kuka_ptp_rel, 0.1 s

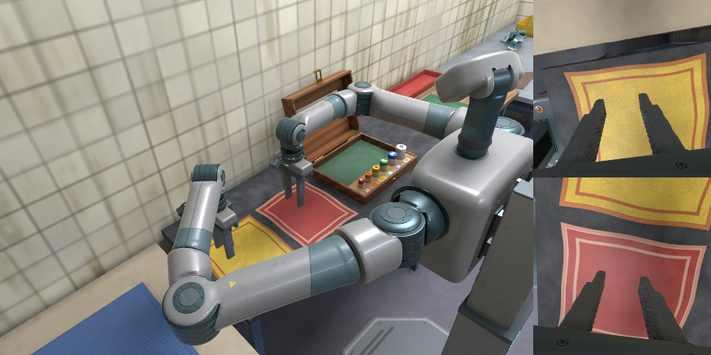R joints 90 1 -86 97 91 -94 7, 500 121 115, -1 0 -100, 100 -2 -1, 46. L joints 83 72 -75 119 92 -98 -45, 488 421 123, -1 0 -100, 100 -2 -1, 46. Torso joints 672. Base. Camera -178 769 933, 62 -49 -61, -67 -74 -8

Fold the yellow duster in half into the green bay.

R: PTP_REL {A1 0.12, A2 -2.93, A3 -0.37, A4 -4.16, A5 -0.01, A6 0.24, A7 -0.72}
L: PTP_REL {A1 -0.25, A2 -0.30, A3 -0.19, A4 -1.47, A5 -0.47, A6 0.31, A7 -1.21}
SET_torso({t1 -1.1})
